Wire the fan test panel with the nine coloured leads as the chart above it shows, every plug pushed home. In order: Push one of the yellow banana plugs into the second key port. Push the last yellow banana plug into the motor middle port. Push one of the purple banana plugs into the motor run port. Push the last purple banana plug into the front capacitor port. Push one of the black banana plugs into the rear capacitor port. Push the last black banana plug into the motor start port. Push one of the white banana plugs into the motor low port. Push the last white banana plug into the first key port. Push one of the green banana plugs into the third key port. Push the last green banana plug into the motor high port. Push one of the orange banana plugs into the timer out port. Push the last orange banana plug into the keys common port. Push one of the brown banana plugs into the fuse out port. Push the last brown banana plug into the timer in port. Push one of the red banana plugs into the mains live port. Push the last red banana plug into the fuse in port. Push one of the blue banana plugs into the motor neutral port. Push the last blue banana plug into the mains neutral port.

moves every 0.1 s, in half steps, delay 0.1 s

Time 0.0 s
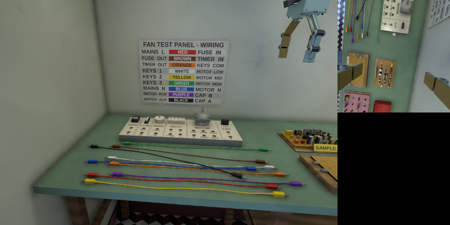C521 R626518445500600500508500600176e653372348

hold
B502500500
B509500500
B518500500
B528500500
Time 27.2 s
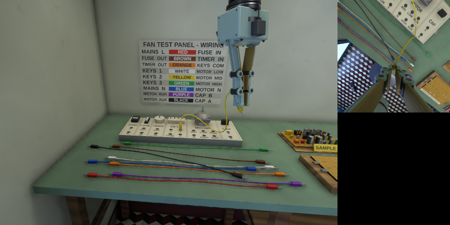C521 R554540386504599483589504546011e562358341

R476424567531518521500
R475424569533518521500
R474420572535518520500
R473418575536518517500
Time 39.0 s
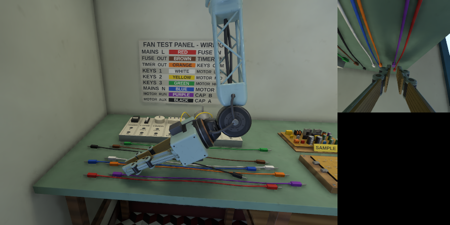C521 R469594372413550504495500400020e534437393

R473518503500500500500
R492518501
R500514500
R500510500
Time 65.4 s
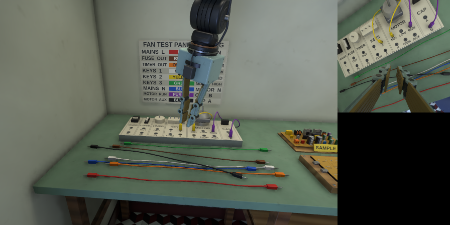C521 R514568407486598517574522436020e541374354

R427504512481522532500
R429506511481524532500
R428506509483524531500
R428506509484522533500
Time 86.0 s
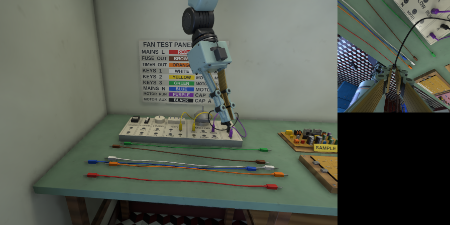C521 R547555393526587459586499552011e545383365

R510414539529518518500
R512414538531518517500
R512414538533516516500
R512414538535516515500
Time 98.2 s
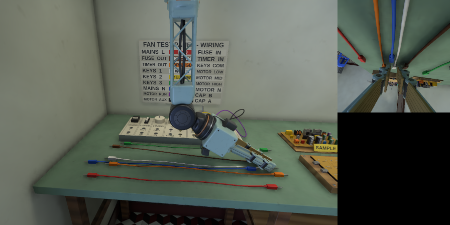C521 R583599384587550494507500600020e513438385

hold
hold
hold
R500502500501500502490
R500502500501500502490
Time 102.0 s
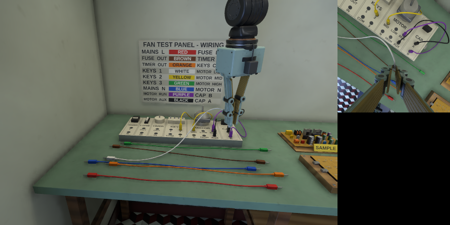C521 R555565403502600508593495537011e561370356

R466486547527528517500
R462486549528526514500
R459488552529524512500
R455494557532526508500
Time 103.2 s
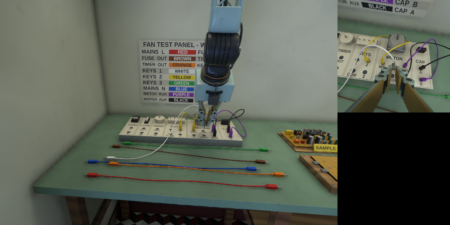C521 R538580428504586550600500493011e540389369

R503514532
R502502530
R502498519
hold
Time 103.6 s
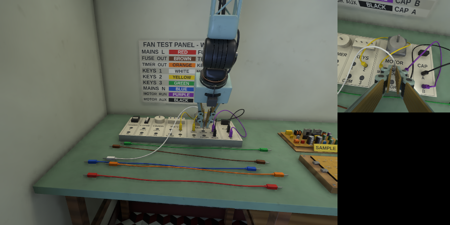C521 R538583434504587549600500493011e542393372

hold
hold
hold
R500504500
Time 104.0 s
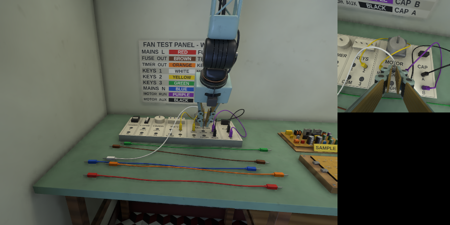C521 R538583435504587550600500493011e542394372

R500508500
R500512500
R499514498
R499514498
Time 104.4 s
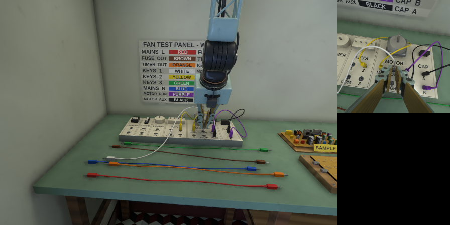C521 R538585435504587550600500493011e542395373

R500514500
R500510500
hold
hold
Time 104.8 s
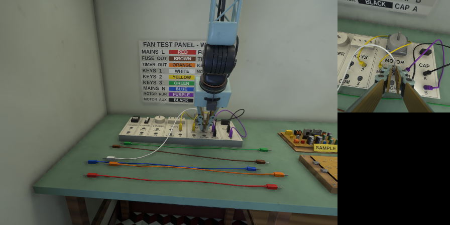C521 R538587435504587550600500493011e541397375

hold
R500506500
R500512500
R501520502
R500522504
R500524504
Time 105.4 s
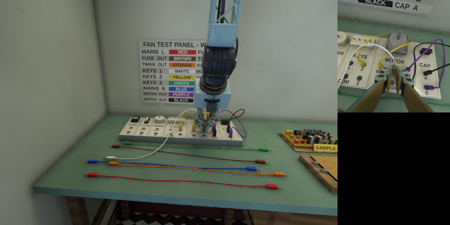C521 R538588434504586550600500493011e541399376

R500522504
hold
hold
hold
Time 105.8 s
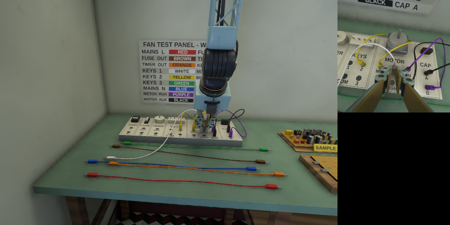C521 R538589434504586551600500493011e540400376

R501520506
R500514504
R499506503
R501500502
R500498500
hold
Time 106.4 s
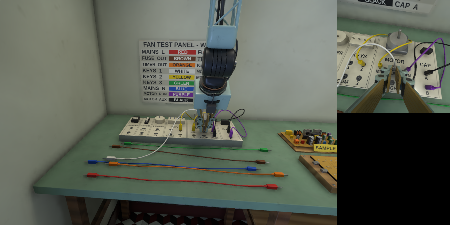C521 R538589435504587550600500493011e541399376

hold
R500498500500502500510
R500498500500500500509
hold
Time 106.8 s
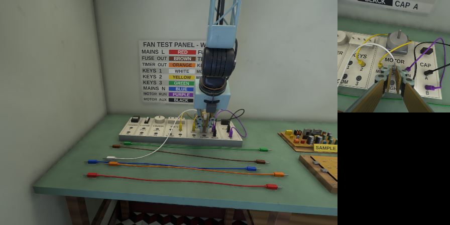C521 R538589435504587550600500492011e540399376

hold
hold
R500500500
R500492496
R498476486
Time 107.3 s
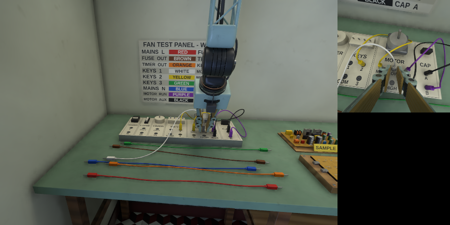C521 R538589435504587550600500493020e541399376

R497452473501502502500
R495426459499504503500
R494414450493510505500
R490410447487520510500
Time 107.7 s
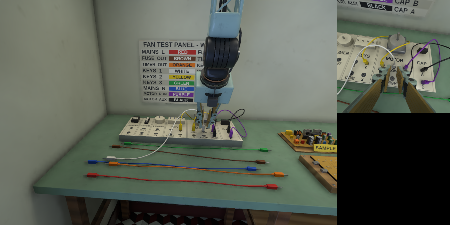C521 R538580429504587550600501492020e541390369

R478426449481526517500
R455448452476528521500
R439474459475526524500
R431494466474524524500
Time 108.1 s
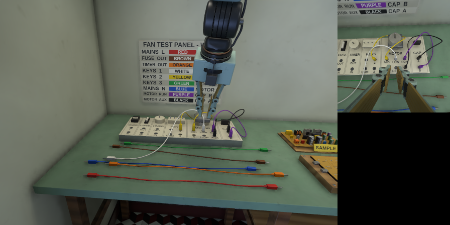C521 R534564418502592540596509475020e543373355

R434508472474522526500
R432510479475522528500
R437512481475522528500
R439510485475522528500
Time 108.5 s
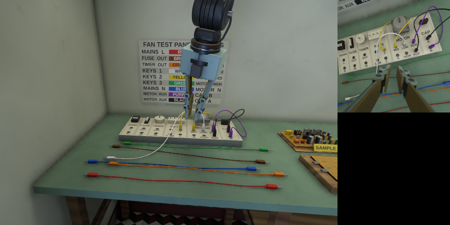C521 R520565412492597525588519457020e542372353

R440510487476520530500
R441508489476520530500
R444508487477520532500
R446510486477522532500
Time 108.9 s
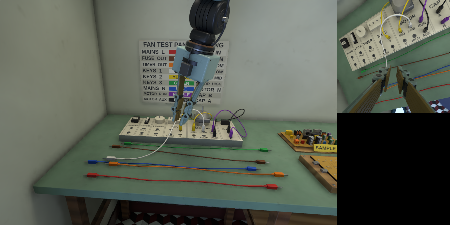C521 R509567408478597511576525440020e542376357

R448512485479522531500
R449512487479520531500
R448512485477520532500
R449512487477522532500
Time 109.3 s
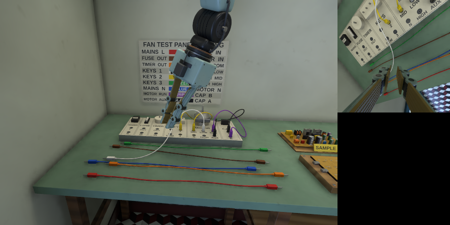C521 R498569404461592502560527425020e544381363

R447512484479522533500
R445512484479522533500
R445514484479520531500
R445516484479522531500
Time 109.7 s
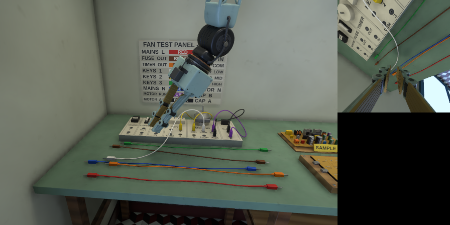C521 R487571401443582496542525413020e545389370

R445522484479522531500
R447528484479522531500
R448536485479524531500
R453546487479524531500
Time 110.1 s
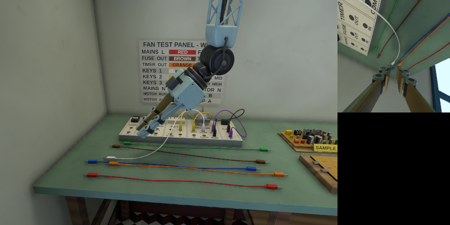C521 R476575397428569494524517404020e544402379

R463560490480526528500
R474572496479528527500
R484568498485524520500
R492554501492514512500
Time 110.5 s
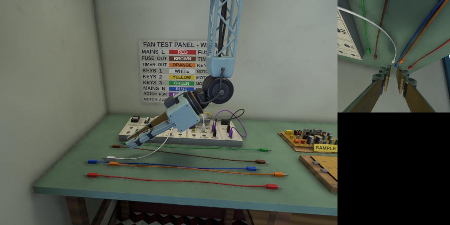C521 R468586395416555498505504400020e541422389

R497532499
R500516500499502503500
hold
hold
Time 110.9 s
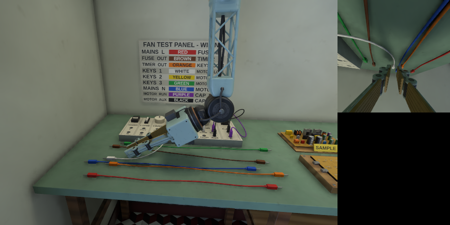C521 R467594395413550501499500400020e540434394

hold
R485500500
R468500501
R446500501
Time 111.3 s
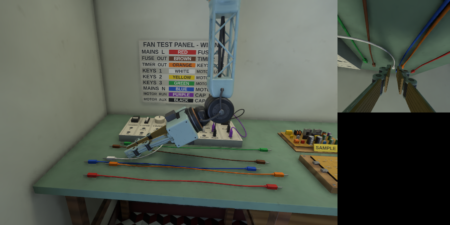C521 R466594395413550501498500400020e539434394

R438500503
R438508503
R451516502
R472518501
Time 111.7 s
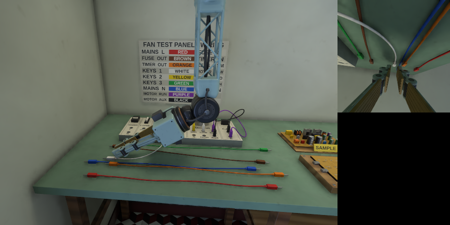C521 R454595395413550501499499400020e529435390

R489516500
R500512500
R500510500
hold
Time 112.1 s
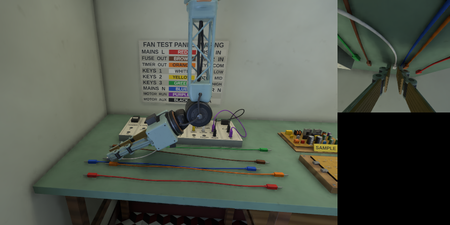C521 R450598395413550501499500400020e525438390

hold
R500502500499502498480
hold
R500502500502500499500
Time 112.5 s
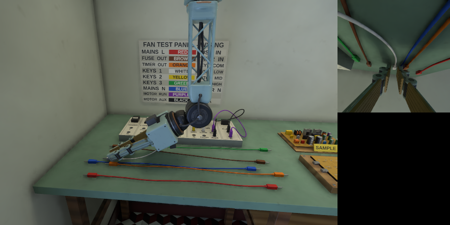C521 R450599395413550501498499400020e525439390

hold
hold
hold
hold
